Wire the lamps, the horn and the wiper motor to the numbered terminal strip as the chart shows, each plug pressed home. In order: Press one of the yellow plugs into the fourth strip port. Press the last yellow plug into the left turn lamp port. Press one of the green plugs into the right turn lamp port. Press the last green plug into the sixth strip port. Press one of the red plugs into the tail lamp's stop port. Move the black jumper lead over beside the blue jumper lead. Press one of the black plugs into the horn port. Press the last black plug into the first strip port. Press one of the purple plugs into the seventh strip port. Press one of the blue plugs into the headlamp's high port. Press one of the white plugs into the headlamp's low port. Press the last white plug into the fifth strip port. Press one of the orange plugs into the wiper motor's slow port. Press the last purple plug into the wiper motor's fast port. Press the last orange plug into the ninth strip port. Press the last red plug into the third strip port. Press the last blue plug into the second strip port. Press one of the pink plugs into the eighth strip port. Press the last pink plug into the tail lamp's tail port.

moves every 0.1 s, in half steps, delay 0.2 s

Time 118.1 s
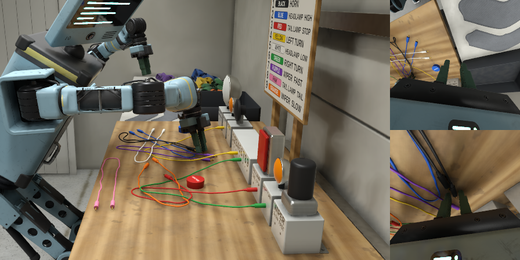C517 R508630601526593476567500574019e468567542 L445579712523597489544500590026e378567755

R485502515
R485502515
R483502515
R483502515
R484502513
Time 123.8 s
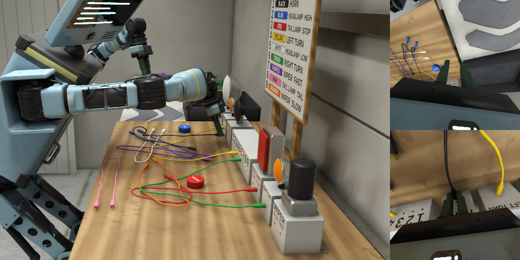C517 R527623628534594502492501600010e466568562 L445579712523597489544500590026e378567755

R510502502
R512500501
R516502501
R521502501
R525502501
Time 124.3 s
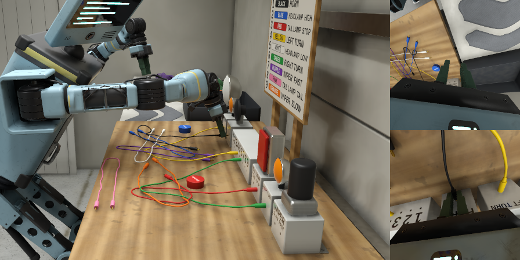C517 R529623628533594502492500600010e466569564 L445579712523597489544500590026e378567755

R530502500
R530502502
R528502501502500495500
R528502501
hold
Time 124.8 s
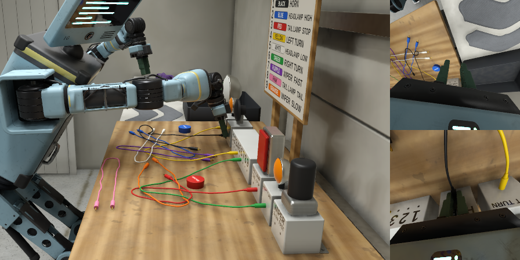C517 R531623628531595501492501600010e465570569 L444579712523597489544500590026e378567755

hold
R512502501
R499504498e507488465
R495504498e506492472
Re502498490
hold
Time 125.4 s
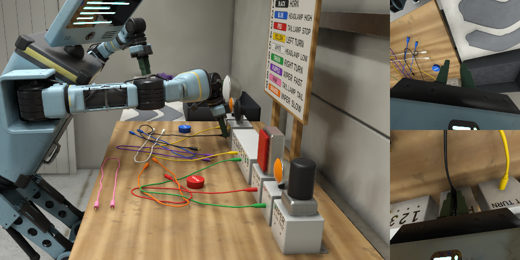C517 R531623628533594502492500600010e466569566 L445579712523597489544500590026e378566755

hold
hold
hold
R496502500499500503510
R496502500499500503509
hold
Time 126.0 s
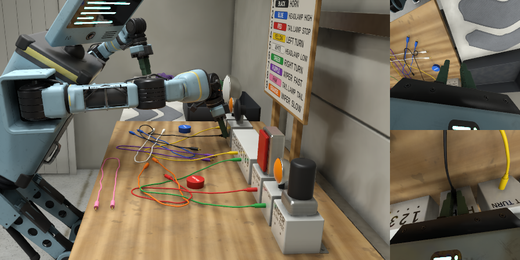C517 R531623628535594503492500600010e466568564 L445579712523597489544500590026e378566755

R499500498500500500500
hold
R500492500
R498482501
R492470497500502500500
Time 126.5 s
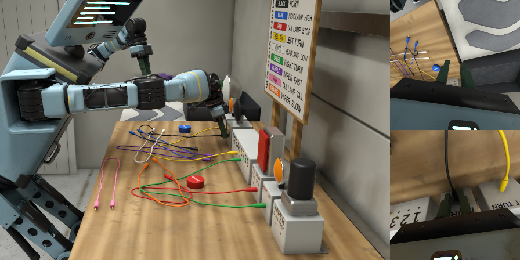C517 R530624628534594503492500600019e466568564 L445579712523597489544500590026e378566755

R486460491500504500507
R476446483500508500500
R463442476500512500500
R447450462500518500500
R433464454501522502500e501462436
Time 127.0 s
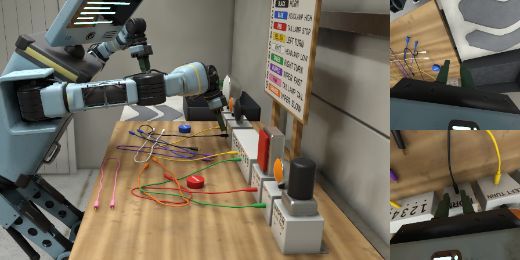C517 R526613626534594501496500600026e466561558 L445579712523597489544500590026e378566755

R428490447499526503500
R427518446499526503500
R435536453499524503500
R446542461499520503500
R461536473499514503500
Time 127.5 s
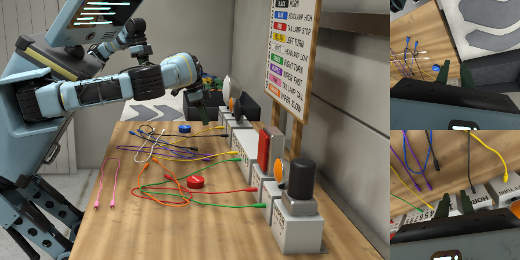C517 R510608614534594495516500599026e466557544 L445579712523597489544500590026e378567755

R476524483501508502500
R489512492500504500500
hold
hold
R500500500
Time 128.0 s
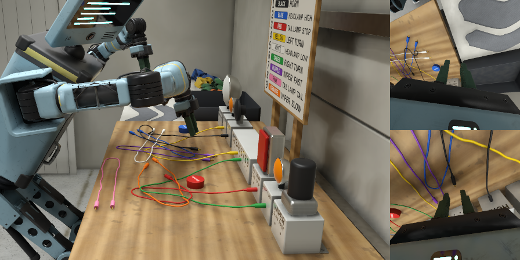C517 R501616607533594491527500596026e466559536 L445579712523597489544500590026e378567755

R500502500
R500514500
R502528499
R503542501501502502500e503514505
R503550501
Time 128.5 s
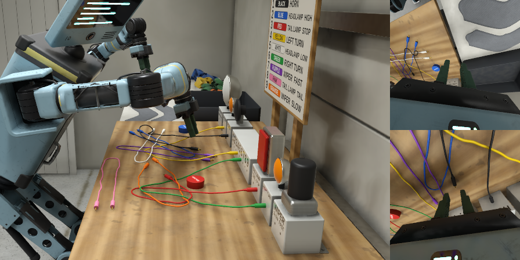C517 R501618607533594491527500596026e466560537 L445579712523597489544500590026e378567755

R501548502
R500544500
R500530500
R500520500
R500510500
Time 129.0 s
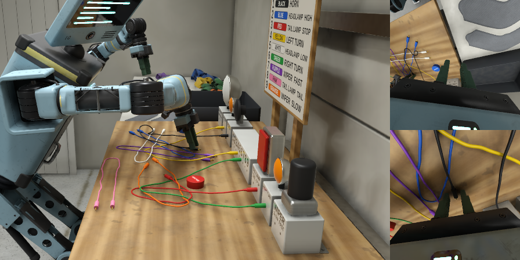C517 R502630607532594491528500596026e467566537 L445579712523597489544500590026e378566755

hold
R500508500498500501474
hold
hold
hold
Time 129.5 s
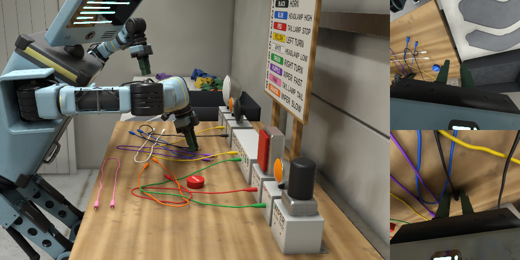C517 R501631607532594490528501596017e467567538 L445579712523597489544500590026e378566755

hold
hold
hold
hold
hold
R501500502503500501500
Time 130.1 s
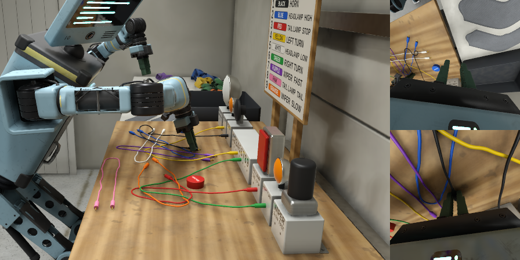C517 R501631607532594490528501596010e467567538 L445579712523597489544500590026e378566755

R503490501504500500500
R507470501504498498500
R514450497502492499500
R529434494500484500500e495464491
R546426492500478500500e494462492
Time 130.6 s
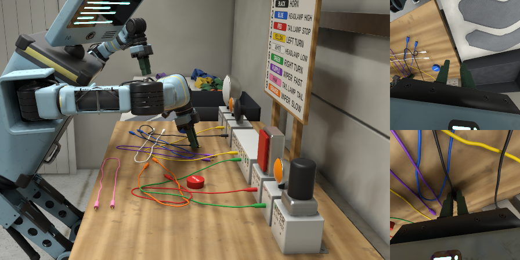C517 R502626607532594492526499596010e467566537 L445579712523597489544500590026e378566755

R562436490500472500500e495472496
R570456488500468500500
R568488487500470500500
R559514492500474500500
R541536497499482498500
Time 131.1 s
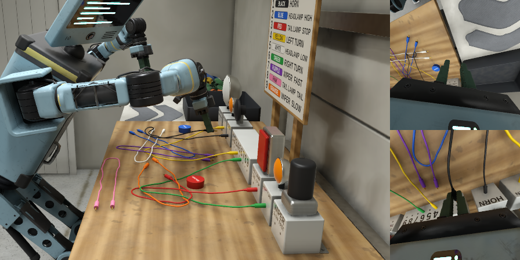C517 R519612604532595501500499600010e466560535 L445579712523597489544500590026e378566755

R526546498
R515544499
R509534500500498500500
R503522501
R501514502
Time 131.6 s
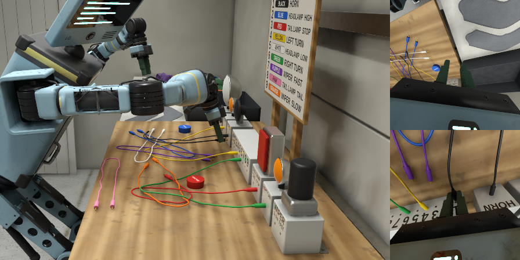C517 R526621604532595503492499600010e467565536 L445579712523597489544500590026e378566755

R500506500
hold
hold
hold
R508496494
R516492487
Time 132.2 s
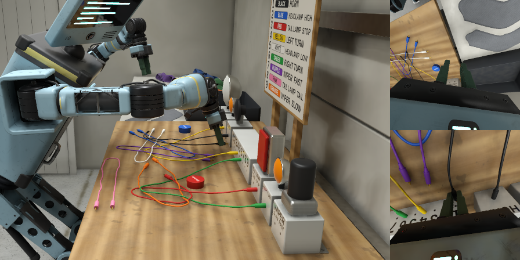C517 R526624604532595503491499600010e467567536 L445579712523597489544500590026e378566755

R518496491
R512502498
R510504502
R512502501
R513500502e501496511
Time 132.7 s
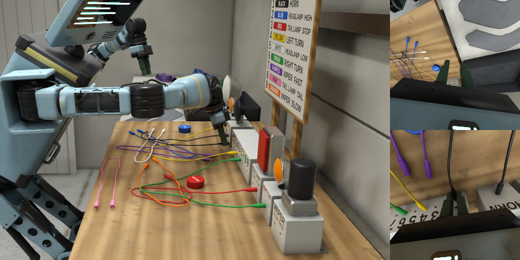C517 R529623602532595503491499600010e467568537 L445579712523597489544500590026e378566755

R516500501e499492512
R521500501e500496513
R523500501e500502513
R527500500
R530500500
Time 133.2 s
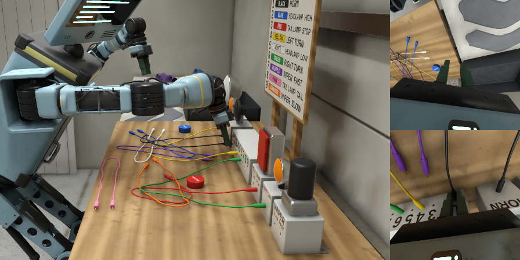C517 R532623603531595503491499600010e467567540 L445579712523597489544500590026e378566755

R525500501
hold
hold
hold
R523500501
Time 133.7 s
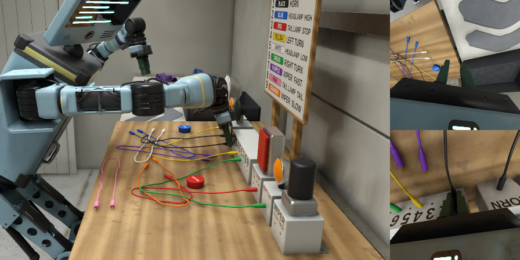C517 R534623603530595503491500600010e467568543 L445579712523597489544500590026e378566755

R526500502
hold
R526500502
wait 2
R512502501
R498502501
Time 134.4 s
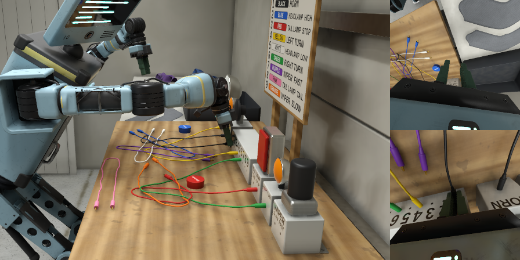C517 R534623603529596503491500600010e468568543 L444579712523597489544500590026e378566755

R496502500
hold
hold
hold
R496502500500500500510
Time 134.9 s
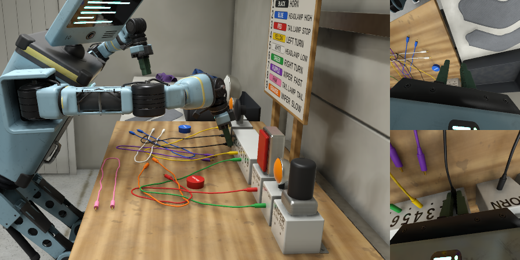C517 R534623603533594504491499600010e468568540 L445579712523597489544500590026e378566755

R496502500501500502509
hold
hold
R500498500
R500492500497500499500
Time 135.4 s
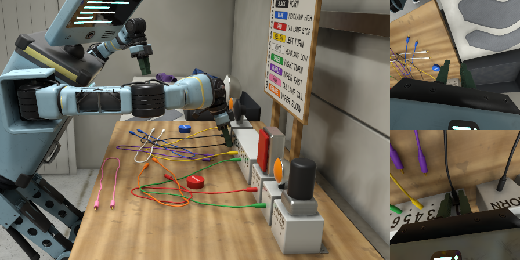C517 R533624603532595504491499600019e467568540 L445579712523597489544500590026e378566755

R497482499
R491466496500502500500
R485454488500506500507
R473446474500512500500
R458448459500518500500e488462450 Le500502500
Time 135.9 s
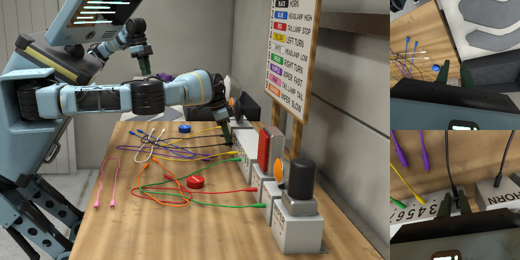C517 R532618602533595503493500600019e467566539 L445579712523597489544500590026e378566755

R446466444500524500500e482464435
R438490433500528500500e480482427 Le502500499
R442516436500528500500
R451528444500524500500
R463538459499518503500
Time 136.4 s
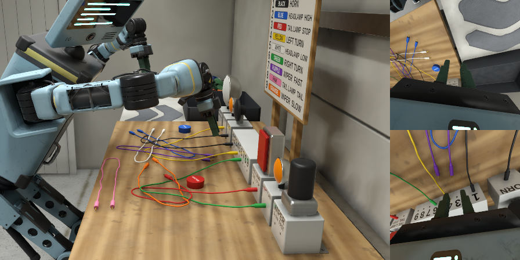C517 R519610589534594496513500599026e464558525 L445579712523597489544500590026e378567755

R478524475498510501500
R490512489498504501500
hold
hold
R493512504500500500495
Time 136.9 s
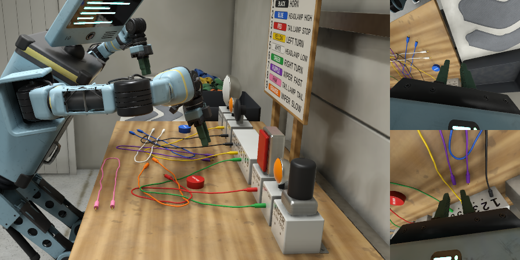C517 R512616581533594492524500597026e461561515 L445579712523597489544500590026e378566755

R485524506502502499500
R478538509501502502500
R474546511501502502500e503516501
R480546508e503516501
R488540504e502518499
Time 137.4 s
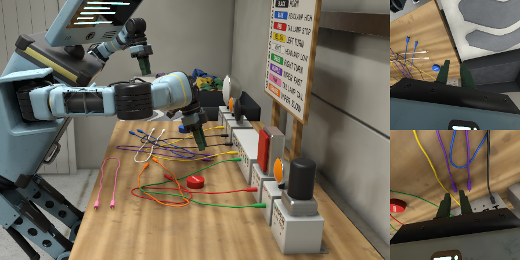C517 R508622582532594492525500597021e461563515 L445579712523597489544500590026e378566755

R495532503e503512505
R500522500500500500497e502508504
R512512496
R522508491
R530502489
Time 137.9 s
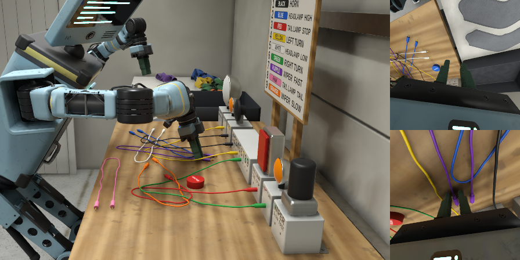C517 R506631583532594492525500597018e462566516 L445579712522597489544500590026e378566755

R526502489
R517504493500500500500
hold
hold
hold
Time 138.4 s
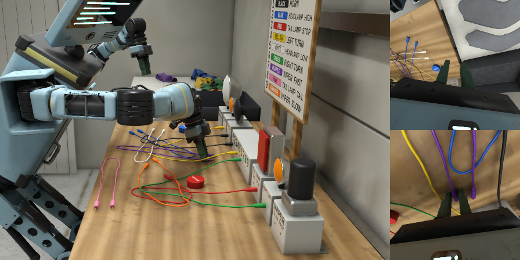C517 R511631581532594492526500597018e462568516 L445579712523597489544500590026e378566755

R504502498500500500482
hold
hold
hold
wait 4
R501494502
